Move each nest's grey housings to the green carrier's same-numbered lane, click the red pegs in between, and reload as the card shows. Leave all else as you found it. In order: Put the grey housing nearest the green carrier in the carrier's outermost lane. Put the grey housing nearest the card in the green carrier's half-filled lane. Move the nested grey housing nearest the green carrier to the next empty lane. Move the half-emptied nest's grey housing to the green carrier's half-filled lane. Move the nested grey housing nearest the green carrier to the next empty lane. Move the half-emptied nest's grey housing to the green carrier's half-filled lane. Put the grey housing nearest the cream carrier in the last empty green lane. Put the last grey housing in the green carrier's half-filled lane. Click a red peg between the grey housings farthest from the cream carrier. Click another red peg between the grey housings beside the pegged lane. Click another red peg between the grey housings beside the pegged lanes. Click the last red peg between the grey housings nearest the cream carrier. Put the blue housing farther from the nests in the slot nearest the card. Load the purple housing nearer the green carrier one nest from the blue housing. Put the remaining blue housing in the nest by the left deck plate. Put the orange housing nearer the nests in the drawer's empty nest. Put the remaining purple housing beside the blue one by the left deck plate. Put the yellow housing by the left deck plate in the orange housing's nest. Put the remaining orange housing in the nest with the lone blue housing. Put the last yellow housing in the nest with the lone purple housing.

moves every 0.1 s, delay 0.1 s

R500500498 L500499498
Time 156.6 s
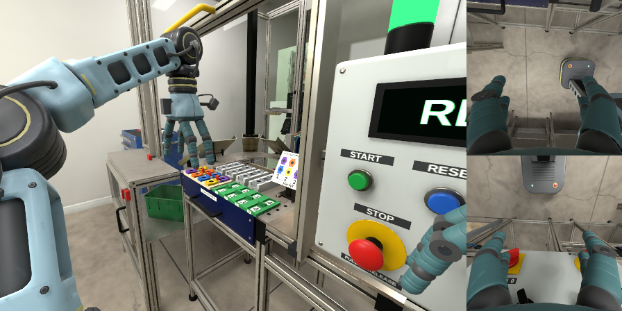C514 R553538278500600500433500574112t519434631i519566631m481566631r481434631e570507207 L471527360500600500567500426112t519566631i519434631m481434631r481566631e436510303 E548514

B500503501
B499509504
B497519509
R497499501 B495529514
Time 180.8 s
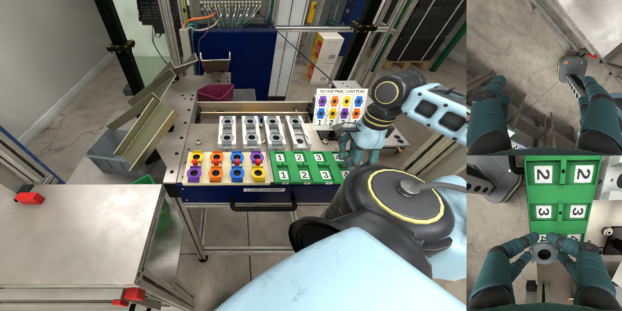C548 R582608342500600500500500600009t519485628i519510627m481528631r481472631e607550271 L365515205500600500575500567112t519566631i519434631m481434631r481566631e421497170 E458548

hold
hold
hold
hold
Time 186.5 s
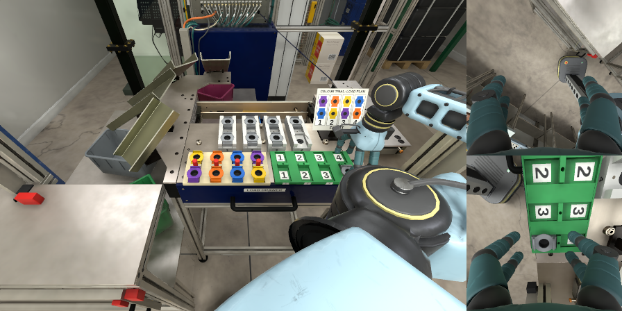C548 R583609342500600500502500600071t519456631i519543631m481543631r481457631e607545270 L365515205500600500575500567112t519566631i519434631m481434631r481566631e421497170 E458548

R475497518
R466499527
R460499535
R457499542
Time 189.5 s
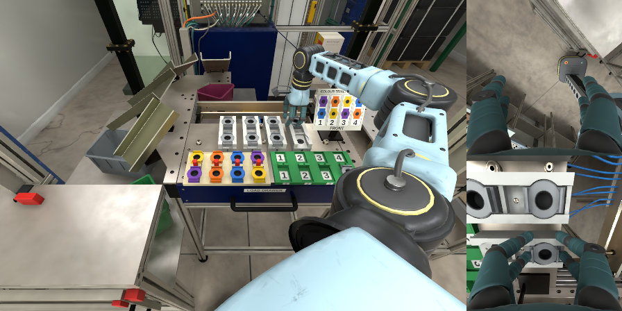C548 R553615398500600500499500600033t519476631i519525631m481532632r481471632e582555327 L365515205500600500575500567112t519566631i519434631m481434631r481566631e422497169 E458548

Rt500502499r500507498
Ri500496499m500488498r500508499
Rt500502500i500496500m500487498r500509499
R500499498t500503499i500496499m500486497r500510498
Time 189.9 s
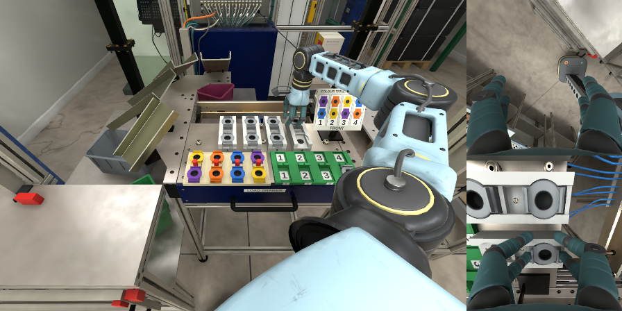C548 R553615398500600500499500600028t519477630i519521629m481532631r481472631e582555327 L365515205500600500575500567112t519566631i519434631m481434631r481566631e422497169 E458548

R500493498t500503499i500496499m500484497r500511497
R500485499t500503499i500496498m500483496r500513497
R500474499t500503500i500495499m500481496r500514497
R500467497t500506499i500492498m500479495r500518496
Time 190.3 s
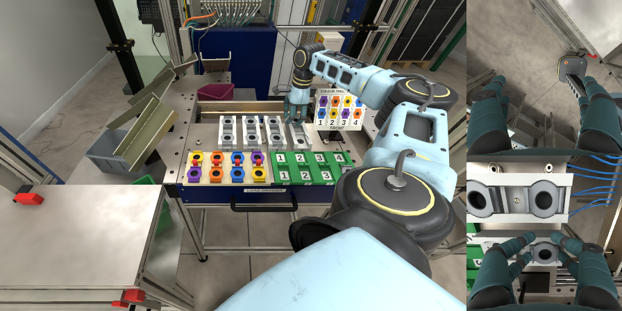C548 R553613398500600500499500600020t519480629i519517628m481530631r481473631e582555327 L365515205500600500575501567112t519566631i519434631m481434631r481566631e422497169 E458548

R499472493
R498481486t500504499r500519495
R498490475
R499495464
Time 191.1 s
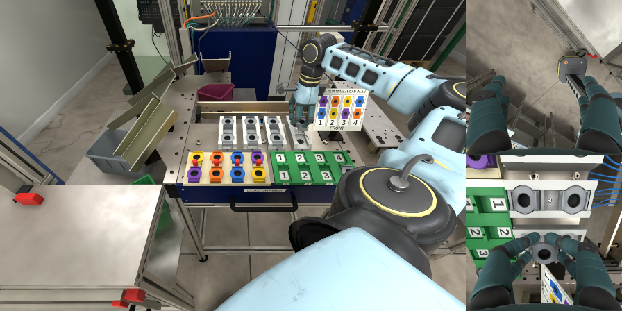C548 R553604384500600501499499600007t519486628i519510627m481528631r481472631e592551317 L365515205500600500575500567112t519566631i519434631m481434631r481566631e422497169 E458548

R540500440
R551500448498501500500
R559500459
R560502469e515497451
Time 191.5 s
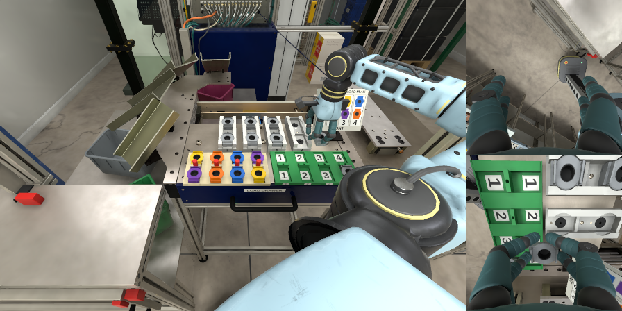C548 R566605365500600501499499600007t519486628i519510627m481528631r481472631e602549300 L365515205500600500575500567112t519566631i519434631m481434631r481566631e421497169 E458548

R551509479499501500500
R539516487
R524520493
R514519497
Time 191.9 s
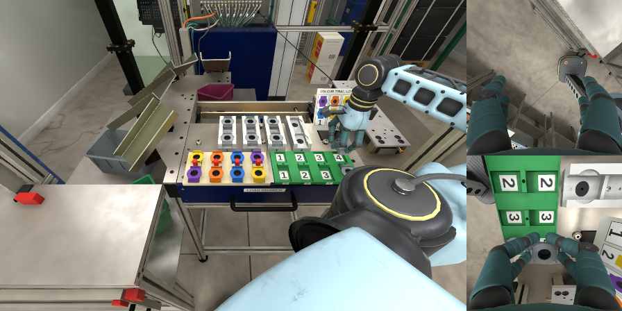C548 R581607358500600500500500600007t519486628i519510627m481528631r481472631e606548287 L365515205500600500575500567112t519566631i519434631m481434631r481566631e421497170 E458548

R506513499
R502507499
hold
hold
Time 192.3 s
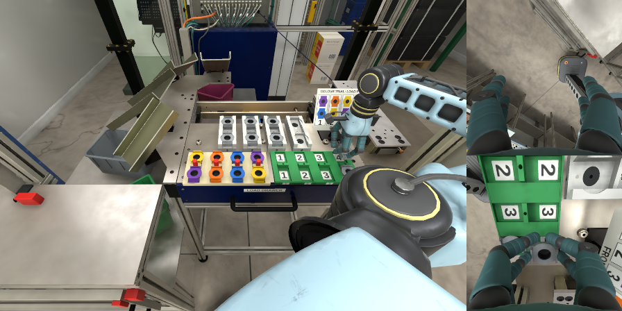C548 R583611358500600500500500600007t519486628i519510627m481528631r481472631e606548285 L365515205500600500575500567112t519566631i519434631m481434631r481566631e421497169 E458548

hold
R500507499
R500515499
R500518500
R501516500
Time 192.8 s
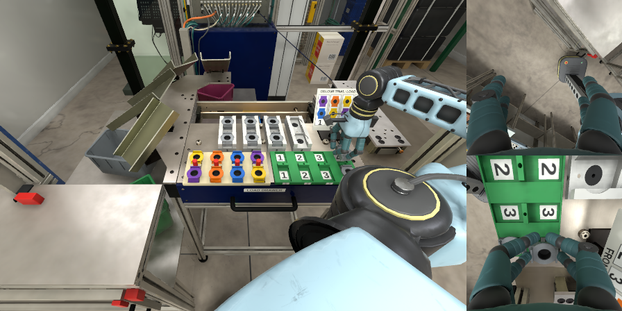C548 R583613358500600500500500600007t519486628i519510627m481528631r481472631e606548286 L365515205500600500575500567112t519566631i519434631m481434631r481566631e421497169 E458548

R500510499
R500505499
hold
hold
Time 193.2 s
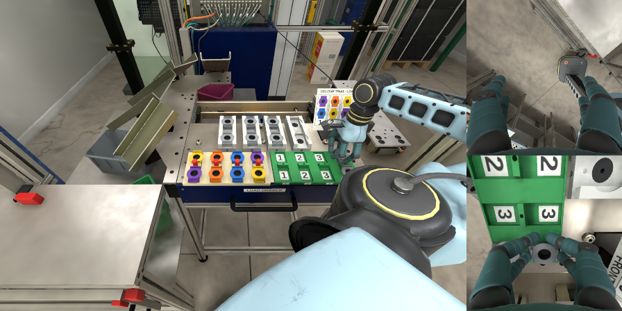C548 R583617358500600500500500600007t519486628i519510627m481528631r481472631e606548286 L365515205500600500575500567112t519566631i519434631m481434631r481566631e421497169 E458548

hold
Rt500498501i500502501m500483496r500517496
Rt500491502i500510503m500491498r500509498
Rt500484503i500519504m500501500r500499500
Rt500484502i500521503m500504500r500496500
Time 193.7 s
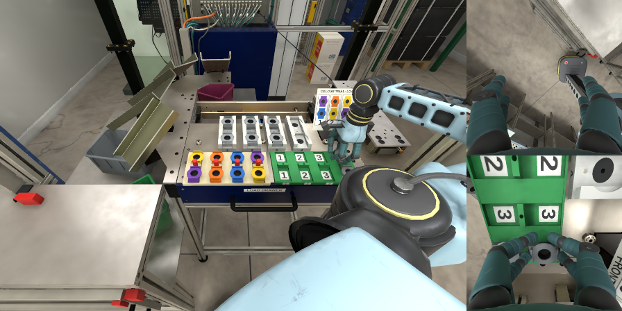C548 R583618358500600500500500600012t519483629i519512628m481528631r481472631e606548286 L365515205500600500575500567112t519566631i519434631m481434631r481566631e421497169 E458548

Ri500515502m500504500r500496500
Rm500504500r500496500
Rm500502500r500498500
hold
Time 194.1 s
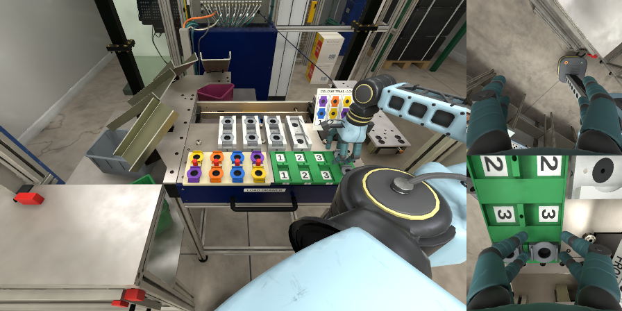C548 R583618358500600500500500600048t519468631i519532631m481533631r481467631e606548286 L365515205500600500575500567112t519566631i519434631m481434631r481566631e421497169 E458548

Rr500501500
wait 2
R500492499t500488500i500512500m500511500r500489500
R500483499
R500473499
R500469499e501501496
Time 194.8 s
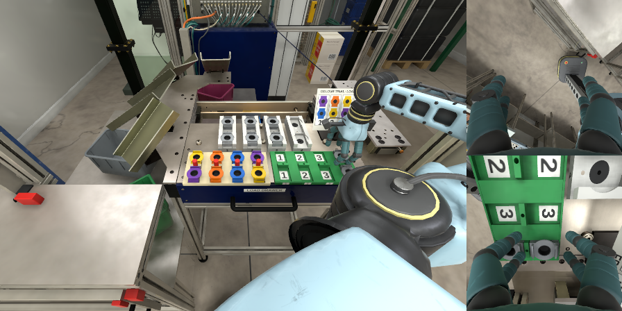C548 R583615358500600500500500600068t519457631i519541631m481541631r481459631e606548286 L365515205500600500575500567112t519566631i519434631m481434631r481566631e421497169 E458548

R496474501e500502501
R490483503e499502506
R480491506r500499500
R471496509
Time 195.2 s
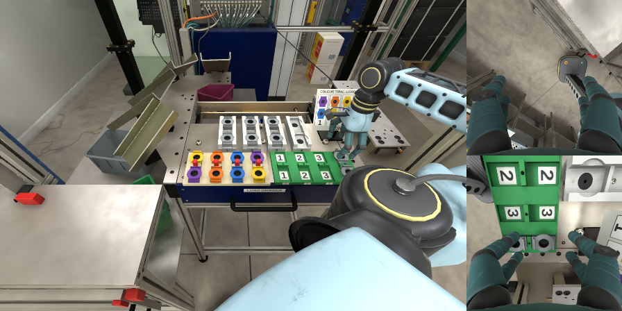C548 R582608358500600500500500600072t519456631i519544631m481544631r481457631e606548286 L365515205500600500575500567112t519566631i519434631m481434631r481566631e421497169 E458548

R460498513
R452499516
R445500519
R441500520500499501500
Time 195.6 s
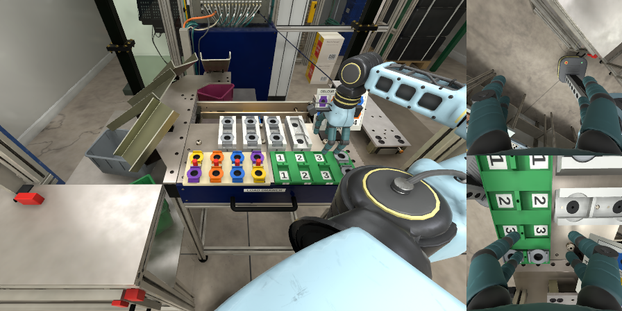C548 R569607363501600500500500600072t519456631i519544631m481544631r481456631e605548293 L365515205500600500575500567112t519566631i519434631m481434631r481566631e421497169 E458548

R439500520
R439499520
R440499519
R444500518
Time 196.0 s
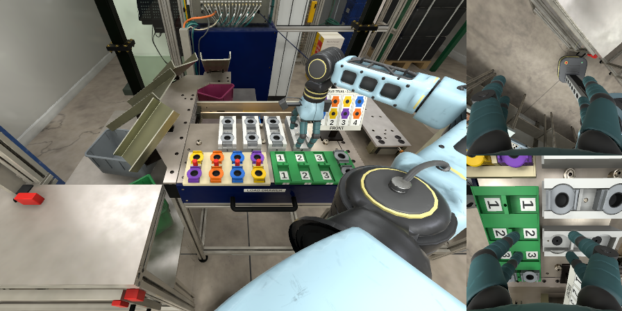C548 R553607368500600499500501600072t519456631i519544631m481544631r481456631e599549307 L365515205500600500575500567112t519566631i519434631m481434631r481566631e421497169 E458548

R450503515
R459506512
R469509509
R479510506
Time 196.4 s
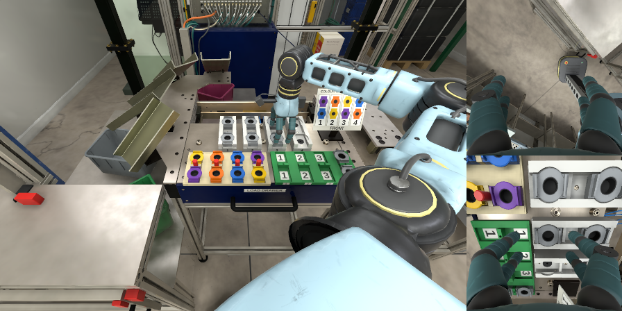C548 R536608374500600499499501600072t519456631i519544631m481544631r481456631e591552319 L365515205500600500575500567112t519566631i519434631m481434631r481566631e422497169 E458548

R488508503501500500500
hold
hold
hold
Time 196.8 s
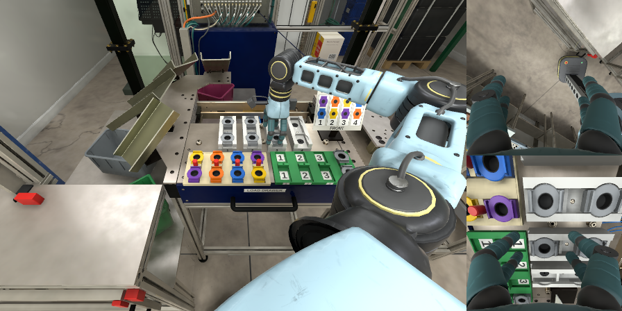C548 R532611376500600500500500600072t519456631i519544631m481544631r481456631e587553323 L365515205500600500575500567112t519566631i519434631m481434631r481566631e422497169 E458548

hold
R500508499t500506500i500494500m500494500r500505500
R500516500t500512500i500488500m500488500r500512500
R501516499t500512500i500488500m500488500
R501510499t500512500i500488500m500488500r500512500
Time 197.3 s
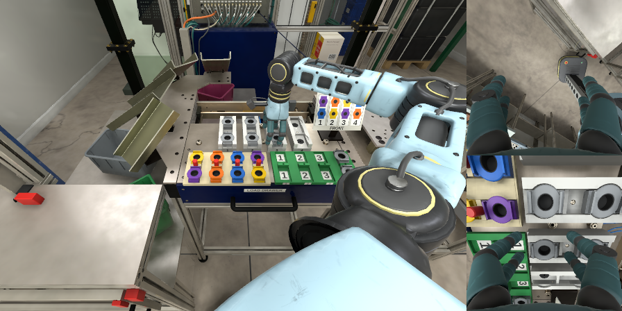C548 R532613376500600500500500600062t519461631i519539631m481539631r481460631e587553323 L365515205500600500575500567112t519566631i519434631m481434631r481566631e422497169 E458548

R501504499t500512500i500488500m500488500r500512500
Rt500511500i500488500m500488500r500512500
Rt500500499i500498499m500496499r500504499
Rt500499499i500497498m500492498r500508498
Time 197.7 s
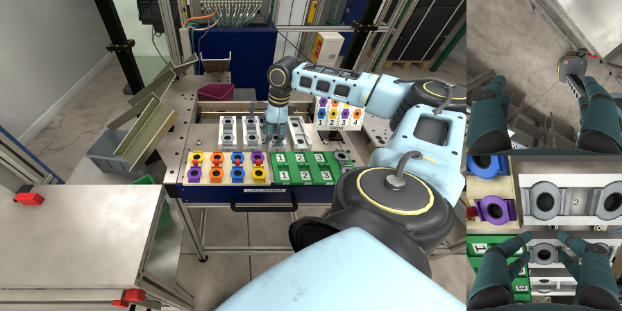C548 R532615376500600500500500600032t519477631i519525631m481529632r481470632e587553323 L365515205500600500575500567112t519566631i519434631m481434631r481566631e422497169 E458548

Rt500499499i500497498m500491497r500509497
Rt500508499i500490498m500484497r500516497
Rt500508499i500490498m500484497r500517497
R501499499t500507499i500491498m500483496r500518496
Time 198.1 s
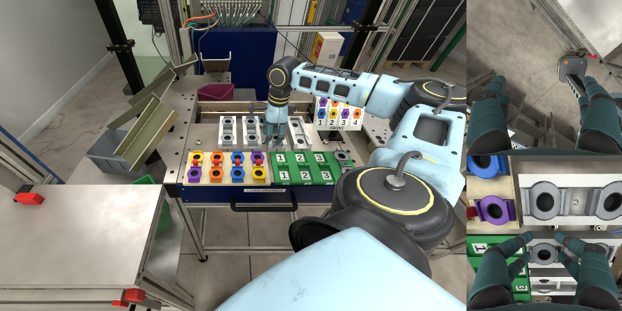C548 R532615376500600500500500600030t519476630i519522630m481529631r481470631e587553323 L365515205500600500575500567112t519566631i519434631m481434631r481566631e422497169 E458548

R501494499t500504498i500494498m500481495r500519495
R500486499t500503499i500495498m500480495r500520495
R500475499t500502499
R501468498
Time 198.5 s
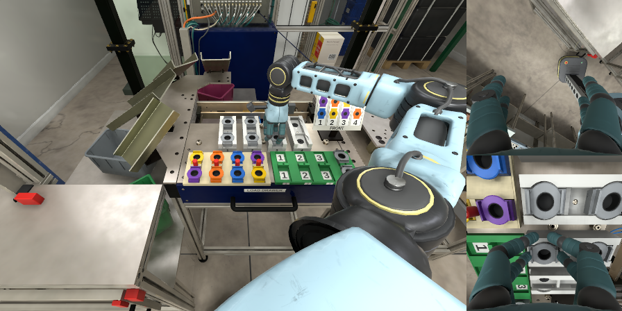C548 R532614376500600500499500600011t519485628i519512627m481528631r481471631e587553323 L365515205500600500575500567112t519566631i519434631m481434631r481566631e422497169 E458548

R504472495
R508480492
R514490486
R521496479
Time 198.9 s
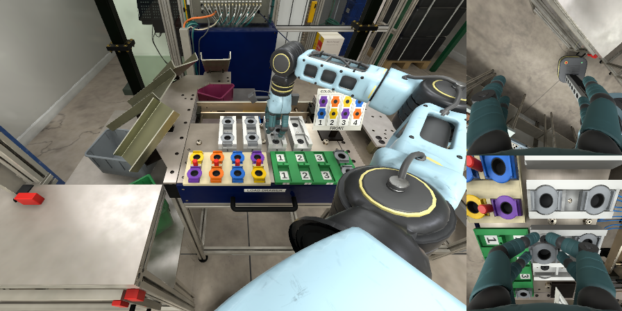C548 R532605375500600500499500600008t519486628i519510626m481528631r481472631e588552322 L365515205500600500575500567112t519566631i519434631m481434631r481566631e422497169 E458548

R530498471e526496470
R536499464
R541499459
R543500456
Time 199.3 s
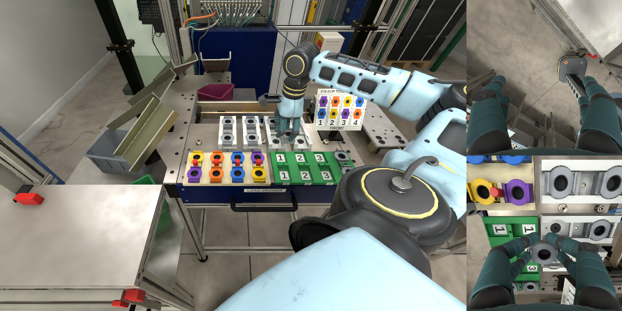C548 R540605368500600501500499600007t519486628i519510626m481528631r481472631e595551313 L365515205500600500575500567112t519566631i519434631m481434631r481566631e422497169 E458548

R545500455
R545499455e523496440
R544499456499501500500
R541501458
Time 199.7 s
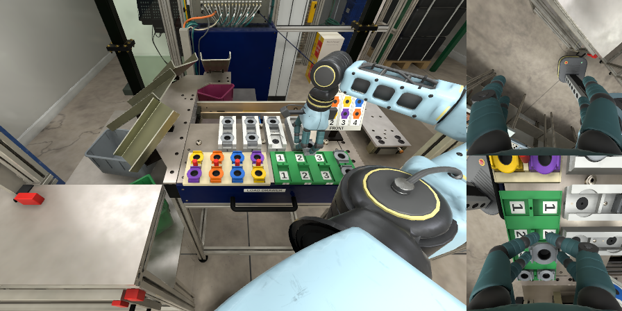C548 R553605355500600501499499600007t519486628i519510626m481528631r481472631e604548296 L365515205500600500575500567112t519566631i519434631m481434631r481566631e421497169 E458548

R533509466
R524517475
R515520485
R508519492
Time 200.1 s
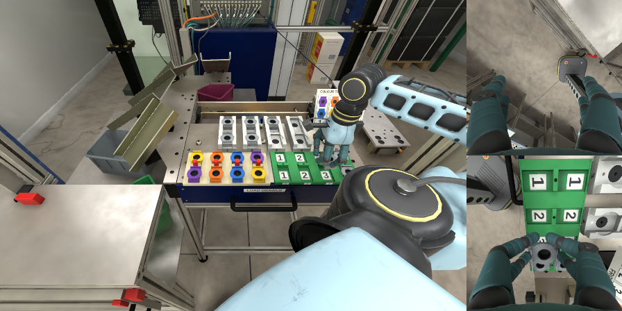C548 R564607344500600501500499600007t519486628i519510626m481528631r481472631e607548280 L365515205500600500575500567112t519566631i519434631m481434631r481566631e421497170 E458548

R504513496
R502507498
hold
hold
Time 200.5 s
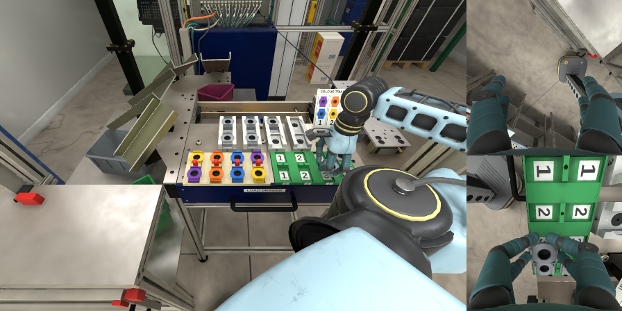C548 R566611341500600500500500600007t519486628i519510626m481528631r481472631e607547277 L365515205500600500575500567112t519566631i519434631m481434631r481566631e421497169 E458548

hold
R500508500e500504502
R500515500
R500518500
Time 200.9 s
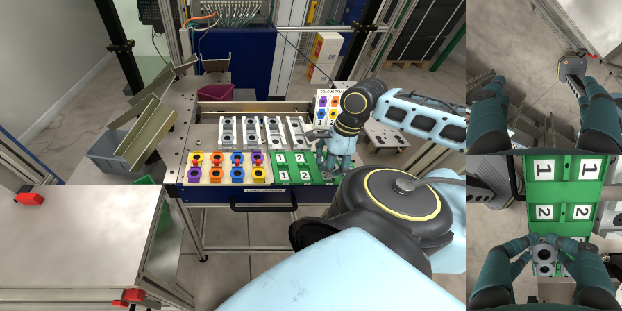C548 R567613341500600500500500600007t519486628i519510626m481528631r481472631e607548277 L365515205500600500575500567112t519566631i519434631m481434631r481566631e421497169 E458548

R500516499
R500510499
R500505499
hold
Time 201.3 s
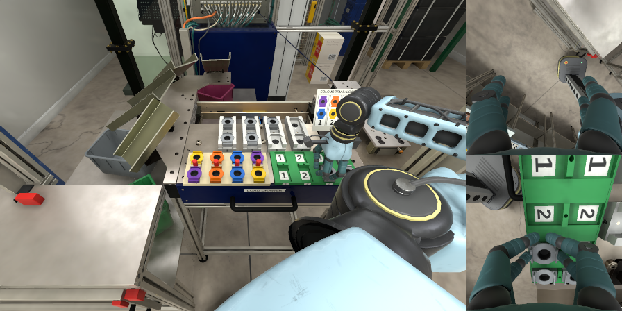C548 R566617341500600500500500600007t519486628i519510626m481528631r481472631e607548278 L365515205500600500575500567112t519566631i519434631m481434631r481566631e421497169 E458548

hold
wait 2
Rt500496501i500505502m500486496r500514496
Rt500488503i500515504m500496499r500504499
Rt500483503i500521504m500504500r500497500
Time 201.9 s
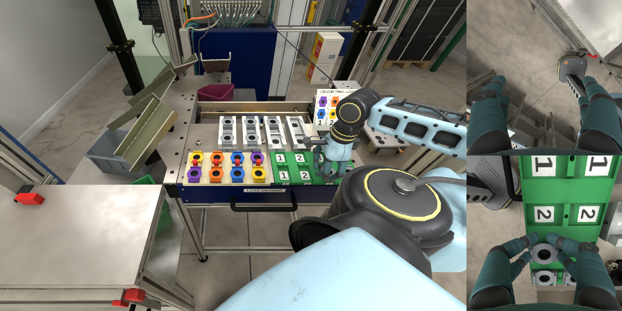C548 R566618341500600500500500600012t519484628i519512627m481528631r481471631e607548278 L365515205500600500575500567112t519566631i519434631m481434631r481566631e421497169 E458548

Rt500486502i500518503m500504500r500496500
Rm500504500r500496500
Rr500498500
Rm500501500
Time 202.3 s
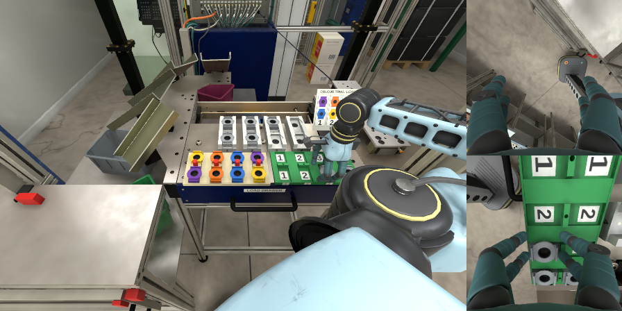C548 R566618341500600500500500600047t519468631i519531631m481532631r481468631e607548278 L365515205500600500575500567112t519566631i519434631m481434631r481566631e421497169 E458548

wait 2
R500492500t500488500i500512500m500511500r500489500
R500484500
R500474500
R500469500
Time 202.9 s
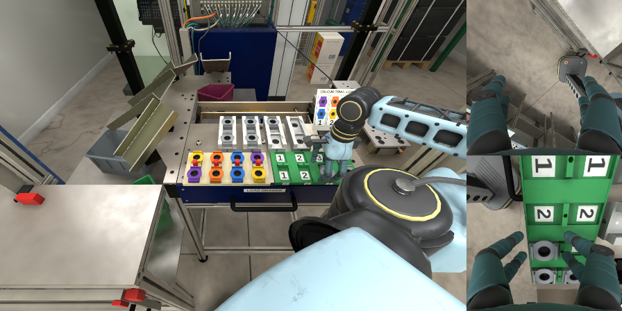C548 R566616341500600500500500600064t519459631i519539631m481539631r481461631e607548278 L365515205500600500575500567112t519566631i519434631m481434631r481566631e421497169 E458548

R498474504m500502500r500498500
R494482509e499503512
R489491518i500501500
R484496526
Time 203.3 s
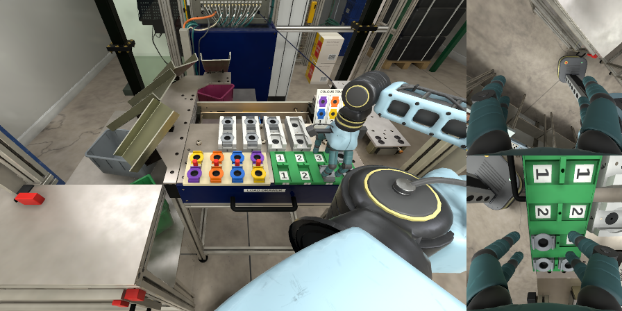C548 R566608343500600500500500600071t519456631i519543631m481543631r481457631e607548279 L365515205500600500575500567112t519566631i519434631m481434631r481566631e421497169 E458548

R477499536
R472500544
R468500550
R466500554
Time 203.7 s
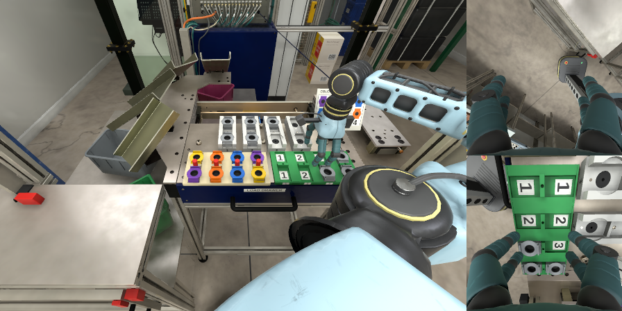C548 R560607352500600499500501600072t519456631i519544631m481544631r481457631e605548291 L365515205500600500575500567112t519566631i519434631m481434631r481566631e421497169 E458548

R464500556
R464500556
R464499556
R464499556
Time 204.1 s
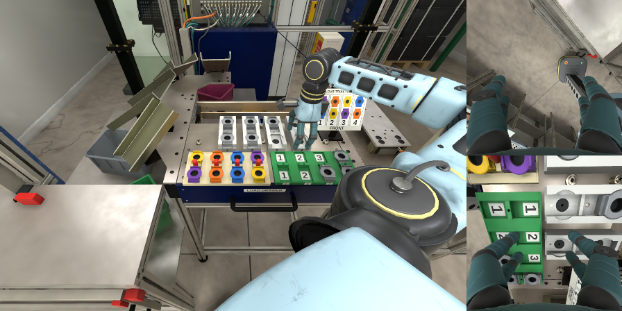C548 R550607369500600499500501600072t519456631i519544631m481544631r481457631e597550310 L365515205500600500575500567112t519566631i519434631m481434631r481566631e421497169 E458548

R465499554
R467500551
R471503544
R476506537
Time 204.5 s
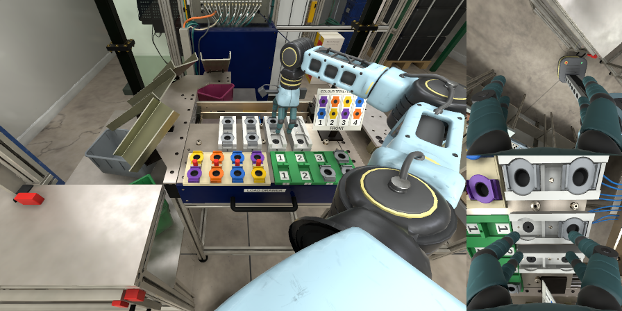C548 R539607386500600498500502600072t519456631i519544631m481544631r481457631e584553325 L365515205500600500575500567112t519566631i519434631m481434631r481566631e422497169 E458548

R482509528
R488510519e480502513
R494508511
hold
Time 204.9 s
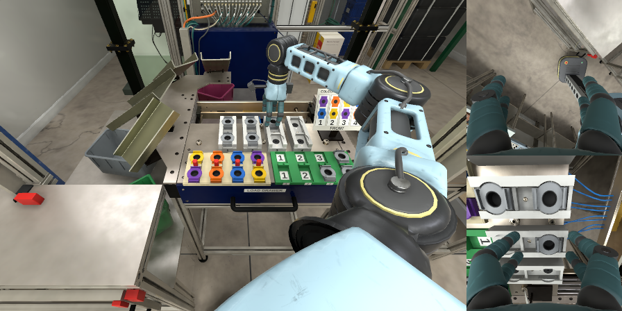C548 R533609396500600499500501600072t519456631i519544631m481544631r481457631e574556333 L365515205500600500575500567112t519566631i519434631m481434631r481566631e422497169 E458548

hold
hold
hold
R500508499t500506500i500494500m500495500r500505500
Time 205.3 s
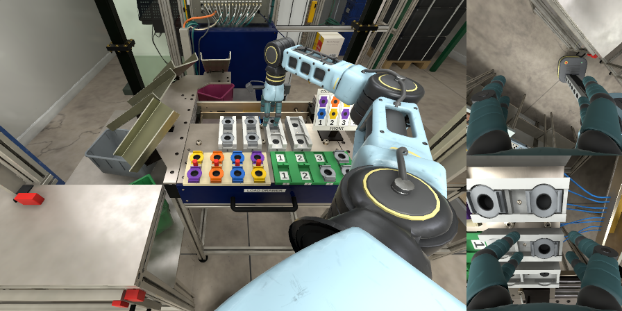C548 R532611398500600500500500600072t519456631i519544631m481544631r481457631e573556333 L365515205500600500575500567112t519566631i519434631m481434631r481566631e422497169 E458548

R500515499t500512500i500488500m500489500r500511500
R501516499t500512500i500488500m500489500r500511500
R501510499t500512500i500488500m500488500r500511500
Rt500512500i500488500m500488500r500512500
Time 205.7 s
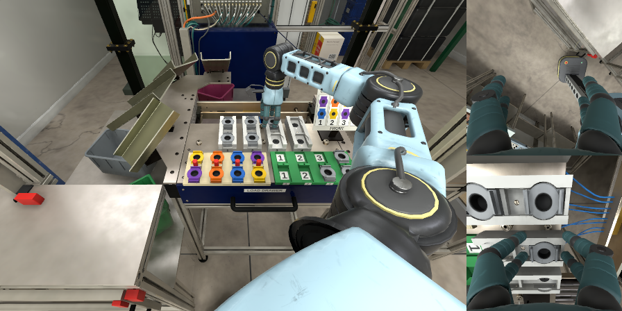C548 R532614398500600500500500600053t519466631i519535631m481536631r481464632e573556333 L365515205500600500575500567112t519566631i519434631m481434631r481566631e422497169 E458548

Rt500511500i500488500m500488500r500512500
Rt500500499i500497499m500495499r500504499
Rt500499498i500497498m500490497r500506497
Rt500499499i500498498m500489497r500507497
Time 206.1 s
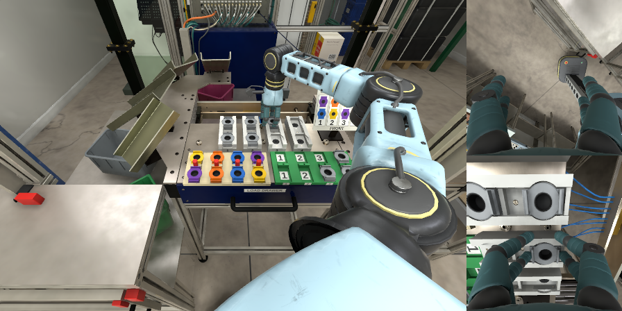C548 R532615398500600500500500600031t519476631i519524631m481532632r481471632e573556334 L365515205500600500575500567112t519566631i519434631m481434631r481566631e422497169 E458548

Ri500498499m500490498
Rt500501500i500498499m500488498r500507499
R500499498t500502499i500497499m500487497r500509498
R500493498t500503499i500496499m500486497r500510498
R500486499t500503499i500495499m500484497r500511498
R500474499t500503500i500495499m500483496r500512497
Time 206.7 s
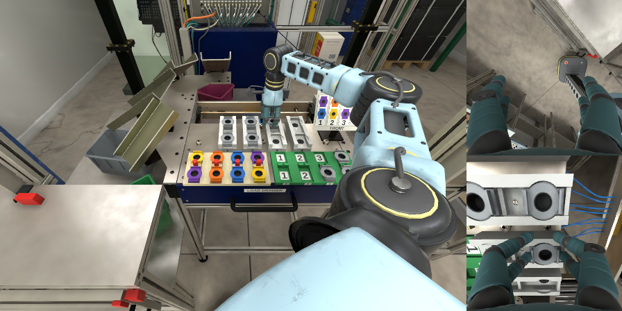C548 R532615398500600500500500600026t519478629i519520629m481532631r481473630e573556333 L365515205500600500575500567112t519566631i519434631m481434631r481566631e422497169 E458548

R501467498t500506499i500492498m500481495r500516496
R504471495t500506499i500493498m500481495r500518496
R508481490t500504499
R515490483
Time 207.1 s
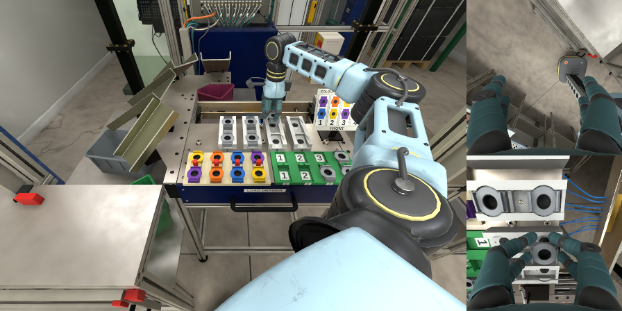C548 R532607398500600500500500600013t519484628i519513627m481528631r481473631e573555333 L365515205500600500575500567112t519566631i519434631m481434631r481566631e422497169 E458548

R521495475i500499500
R529498465
R536499457
R541499451
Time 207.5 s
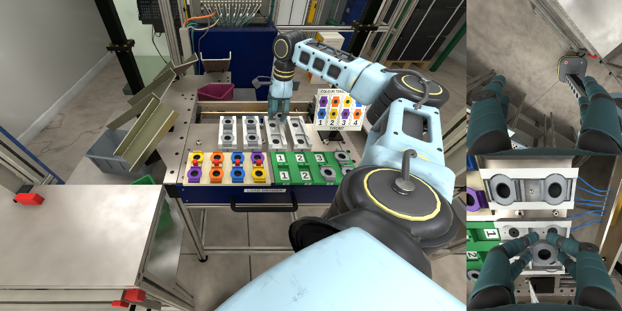C548 R537605392500600501500499600009t519485628i519510627m481528631r481473631e581554328 L365515205500600500575500567112t519566631i519434631m481434631r481566631e422497169 E458548

R544499448e543492454
R545499447e541494448
R545500447
R544500448
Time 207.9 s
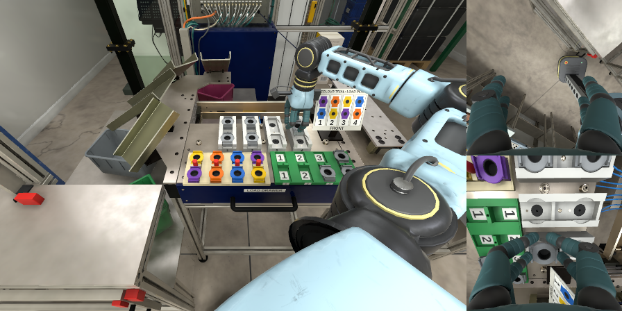C548 R550604377500600501500499600009t519485628i519510627m481528631r481473631e594551314 L365515205500600500575500567112t519566631i519434631m481434631r481566631e421497169 E458548

R541502451
R533508460
R524516470
R515520481
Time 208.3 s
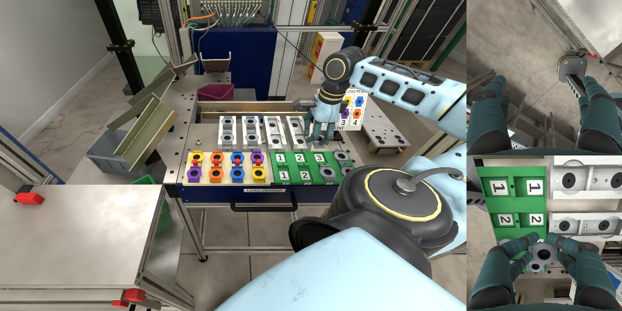C548 R563605363500600501500499600009t519485628i519510627m481527631r481474631e603549297 L365515206500600500575500567112t519566631i519434631m481434631r481566631e421497169 E458548

R508520489e503501490
R504514495e501504497
Re501503498
hold
